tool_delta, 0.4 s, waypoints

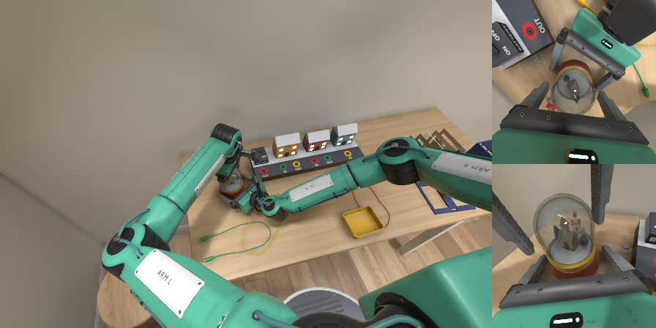R -58 794 479, -68 38 63, 68 0 73, 110. L -64 733 482, 0 100 1, -38 1 -93, 98. Base. Camera 817, -1 81 59, 100 1 0

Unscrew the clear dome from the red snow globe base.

R499500501500500500500 L501499501500500502500 B500500500
